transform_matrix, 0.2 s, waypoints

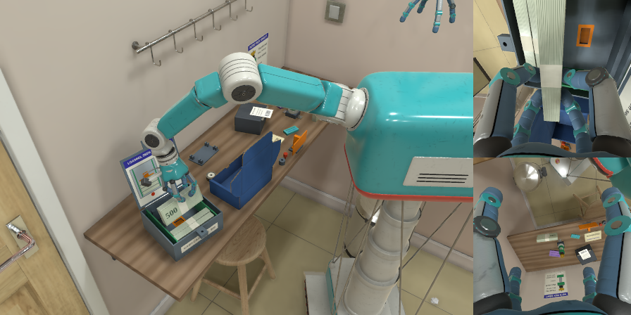R 289 -11 535, 0 0 -100, 0 100 0, 126, tips 0 -73 123, 72 0 123, 0 72 123, -72 0 123. L -94 704 144, -15 -27 -95, 0 96 -28, 25, tips 0 19 122, 20 0 121, 0 -19 122, -20 0 123. Base. Camera -899 510 1011, 75 3 -66, 4 -100 0
right matrix: -1.000 -0.001 -0.002 0.289 -0.001 1.000 0.000 -0.011 0.002 0.000 -1.000 0.535; gripper: 0.126; thumb: 0.000 -0.073 0.123; index: 0.072 0.000 0.123; middle: 0.000 0.072 0.123; ring: -0.072 0.000 0.123
left matrix: -0.989 -0.002 -0.147 -0.094 0.039 0.961 -0.275 0.704 0.142 -0.278 -0.950 0.144; gripper: 0.025; thumb: 0.000 0.019 0.122; index: 0.020 0.000 0.121; middle: 0.000 -0.019 0.122; ring: -0.020 0.000 0.123
base: 0.000 0.000 0.000

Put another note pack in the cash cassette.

right matrix: -1.000 -0.001 -0.002 0.289 -0.001 1.000 0.000 -0.012 0.002 0.000 -1.000 0.535
left matrix: -0.989 -0.002 -0.148 -0.094 0.039 0.961 -0.274 0.704 0.142 -0.277 -0.950 0.124; gripper: 0.010; thumb: -0.001 -0.007 0.104; index: -0.012 0.001 0.099; middle: -0.004 0.016 0.098; ring: 0.020 0.001 0.089
base: 0.000 0.000 0.001
